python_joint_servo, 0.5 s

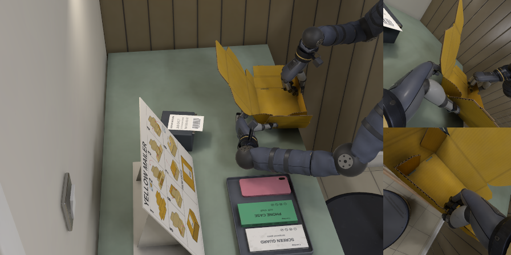R joints 16 32 -40 120 27 -94 29, 383 -147 840, -33 -15 -93, 88 31 -36, 0, tips 15 38 123, 21 53 124, 4 51 121, -12 52 122, -28 55 109. L joints 27 21 -34 57 121 -69 -20, 497 51 861, -53 -83 -16, -85 53 2, 96, tips 14 13 123, 21 -107 124, 4 -107 125, -12 -107 122, -28 -105 102. Torso joints 754. Base. Camera 419 1451 2017, 17 -74 -65, -98 -21 -1
right.servo_j([0.274, 0.566, -0.705, 2.094, 0.473, -1.644, 0.506])
right.gripper.move(0.000)
right.move_thumb(0.015, 0.038, 0.123)
right.move_index(0.021, 0.053, 0.124)
right.move_middle(0.004, 0.051, 0.121)
right.move_ring(-0.012, 0.052, 0.122)
right.move_little(-0.028, 0.055, 0.109)
left.servo_j([0.477, 0.368, -0.598, 0.987, 2.111, -1.207, -0.344])
left.gripper.move(0.096)
left.move_thumb(0.014, 0.013, 0.123)
left.move_index(0.021, -0.107, 0.124)
left.move_middle(0.004, -0.107, 0.125)
left.move_ring(-0.012, -0.107, 0.122)
left.move_little(-0.028, -0.105, 0.102)
torso.move(0.754)
base.move(0.000, 0.000, 0.000)

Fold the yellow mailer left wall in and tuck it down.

right.servo_j([0.278, 0.562, -0.705, 2.086, 0.477, -1.645, 0.504])
right.move_thumb(0.013, 0.065, 0.110)
right.move_index(0.020, 0.047, 0.121)
right.move_middle(0.005, 0.036, 0.112)
right.move_little(-0.028, 0.054, 0.109)
left.servo_j([0.404, 0.464, -0.660, 1.267, 2.025, -1.012, 0.006])
left.move_thumb(0.016, 0.012, 0.123)
left.move_index(0.022, -0.105, 0.125)
